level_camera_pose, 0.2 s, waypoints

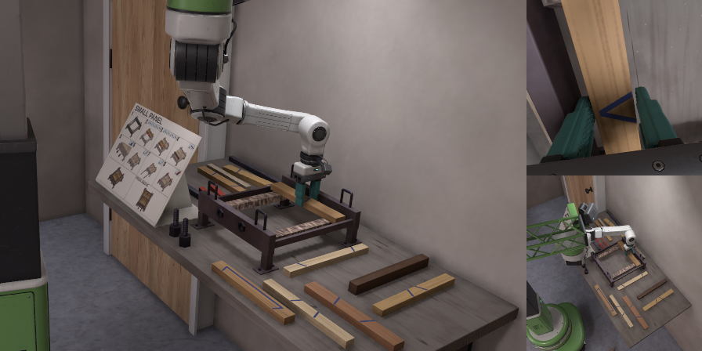R 197 751 1821, 0 100 0, -79 0 -62, 46. Base. Camera 842, 3 35 94, 100 -8 0
R549688705500600500421500438046 B500500500

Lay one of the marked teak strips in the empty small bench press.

R549688705500600500421500438054
